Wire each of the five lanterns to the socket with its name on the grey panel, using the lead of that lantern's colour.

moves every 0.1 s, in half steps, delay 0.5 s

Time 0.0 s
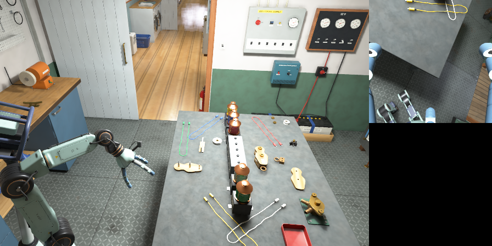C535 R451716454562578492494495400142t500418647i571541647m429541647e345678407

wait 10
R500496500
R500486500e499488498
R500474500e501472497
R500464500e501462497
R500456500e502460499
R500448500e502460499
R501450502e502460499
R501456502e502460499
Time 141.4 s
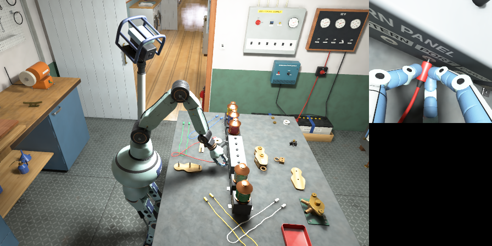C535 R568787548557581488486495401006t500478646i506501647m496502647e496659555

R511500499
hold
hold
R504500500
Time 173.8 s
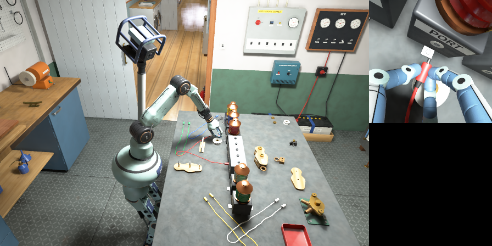C535 R569787624552584487487493401007t500476646i506501647m496502646e494669595

R509500500
R506502499
hold
Rt500514494i478490484m521489484
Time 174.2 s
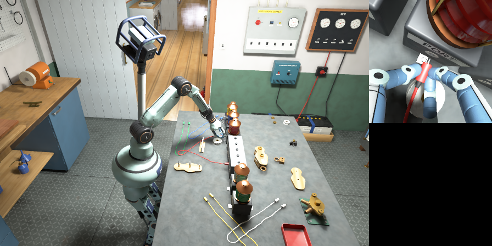C535 R573787622553584489489494401006t500477645i506501647m496502646e496670594

Rt500516493i476489481m523488482
Rt500518491i473487478m525486479
Rt500519491i472487477m526486478
Rm527486478
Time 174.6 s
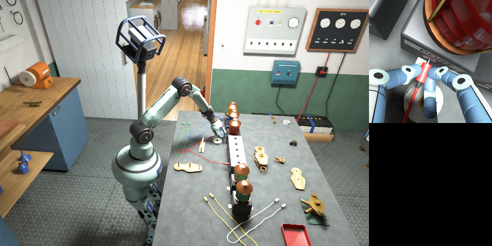C535 R575787622553584489490494401006t500477645i506501647m495502646e497670593

R503500501
R504500500
R509500500
R511500499
R511500499
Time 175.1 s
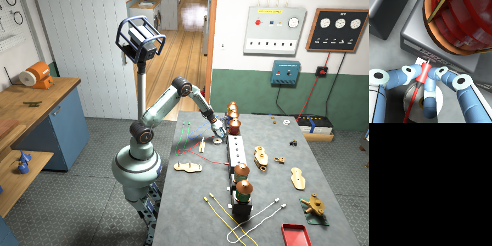C535 R575787622553584489490494401006t500477645i506501647m496502646e497670593

hold
hold
R504502500
R502502499
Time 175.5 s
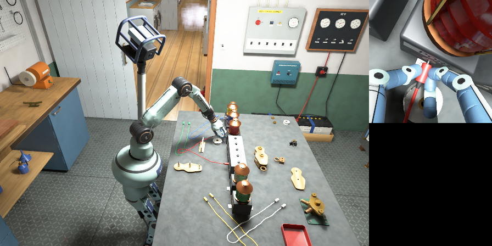C535 R576787622553584489490494401006t500477645i505501647m495502646e497671593

R500502500
R498502501
hold
Rt500513495i478490485m521489485
Rt500512495i479490485m520489486
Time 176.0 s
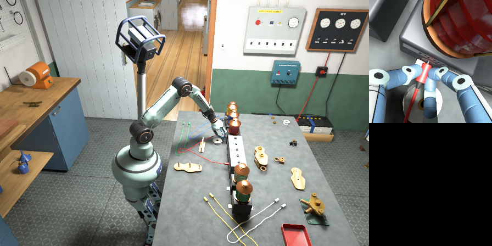C535 R576787622553584489490494401006t500478645i505501647m495502646e497671593

hold
R500500500
Rt500495500i496500496m503499496
Rt500492500i505505500m495504500
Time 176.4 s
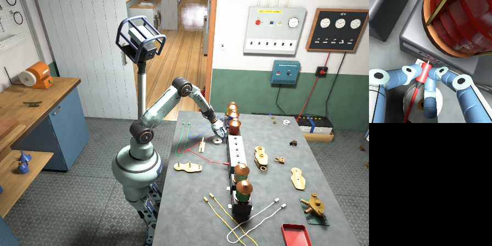C535 R576787622553584489490494401006t500477645i505501647m496502646e497671593

Rt500490500m495504500
hold
Rt500499501
Rt500503501
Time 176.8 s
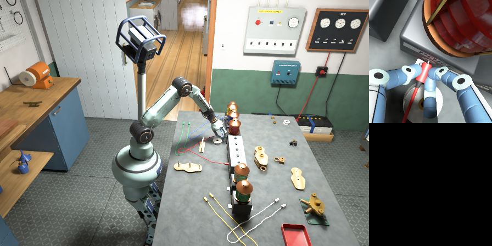C535 R576787622553584489489494401006t500477645i506501647m495502647e497671594

Ri501501500
Rt500503500i501502500
Ri502502501
Ri502502501
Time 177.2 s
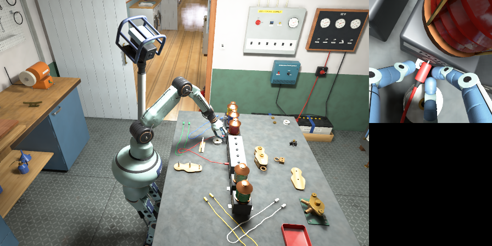C535 R576787622553584489490494401020t500467645i510505646m491505646e497671594

hold
Ri502500501
hold
R500500500i503498501
R492502502501504497500
R482504504503510492500i502497501
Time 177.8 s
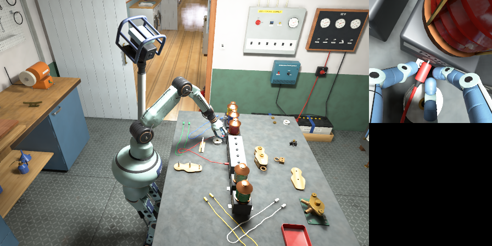C535 R575787622553584489489494401019t500471646i510507647m490506647e497671594

R479504506504514489500i499499500
R477504507504514489500t500499500i498501499
R479504506505514491500
R481504507504512494500
hold
R496502502499502498500
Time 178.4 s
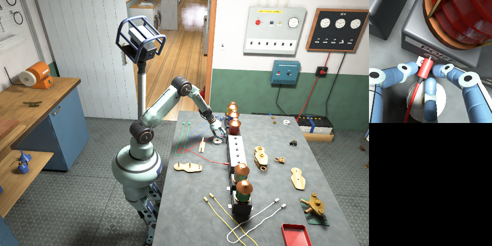C535 R573787623556582488484496401020t500471646i513504648m490506647e496670594

hold
hold
Rt500504500i496498500m504498500
R500500500
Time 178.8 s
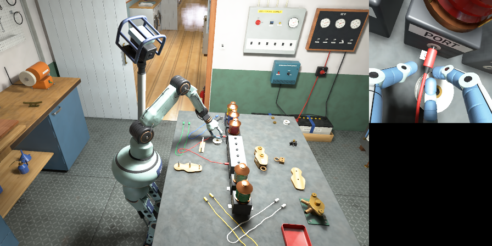C535 R569788624559579485475500403019t500470646i510506647m490506647e494670597

Ri495498500m504497500
Rt500504501i495498500m504497500
Rt500504501i496498500
Rt500504500i494497499m506497499
Rt500506500i493497499m507497499
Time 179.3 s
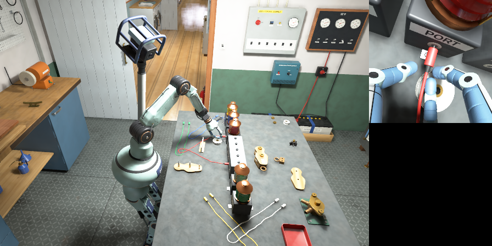C535 R569788624560579484475500403018t500471646i510505647m491505647e494670598

Rt500506500
Rt500505500i494498498
R502498499t500506499
R504498498t500502499i493498496m508497496
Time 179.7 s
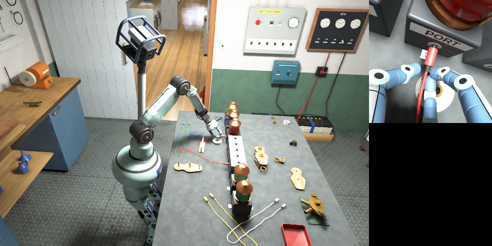C535 R569788624560579484475500403010t500476647i507503648m493503648e494670598

R505498497t500507497i486494492m514494492
R510500497t500507497i485493492m515493491
R513500498t500508496i485493491m516493490
R515500499i485492491m517493490
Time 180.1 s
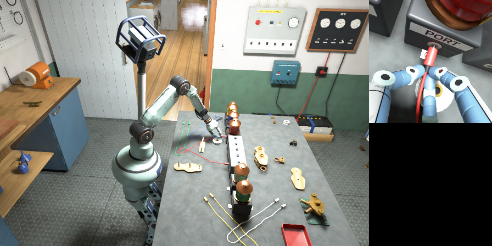C535 R569788624560579484475500403004t500482647i506502649m494502650e494670598

R518500500t500509496i484492490m519492489
R520500499t500509496i484491489m520491488
R520500499t500505498i490494494m516495492
R519502497
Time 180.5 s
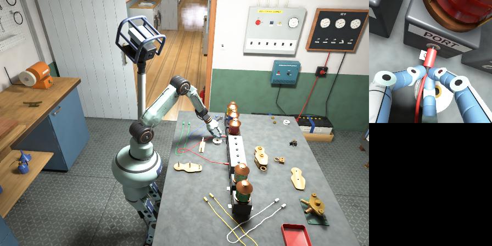C535 R569788624559579484475500403002t500484646i504501648m494501649e494670598

R521502498m516495492
hold
R514502497i491492493m519493490
R508502498t500506498i490491493m520492489
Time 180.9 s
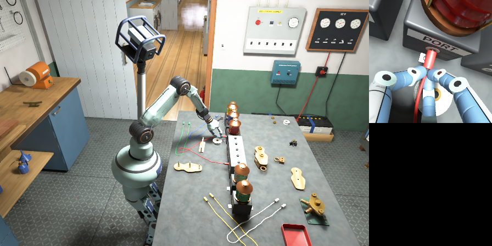C535 R571788624559579484475500403001t500485646i502502648m492501650e495671597

R502502499i489491492m521492488
R497502499t500508497i488490491m522491487
R493502499i487490490m523491486
Rt500510496i485490489m524490486
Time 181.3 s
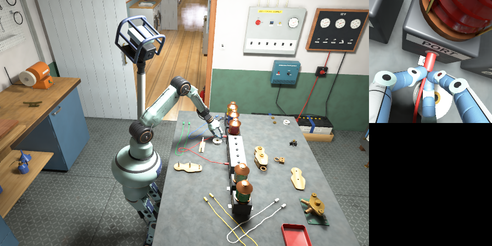C535 R572787624559579485475500403002t500485645i500503647m490502651e495672597

Rt500511495i484490488m525490485
Ri483489487m526490484
Rt500512494i482489486m527489483
Rt500496499i499499498m509500496
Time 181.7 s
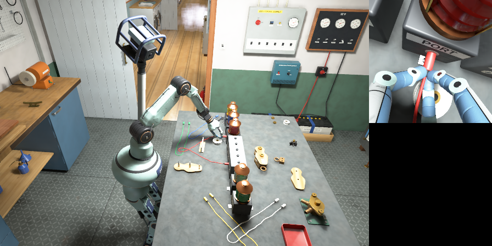C535 R572787624560579485475500403002t500485646i501502647m490501650e495671597

Rt500495498i504502500m498506500
Rt500495498
Rt500494498i504503500m497505500
Rt500490501i504503500m497503500
Rt500489502i504503500m499501499
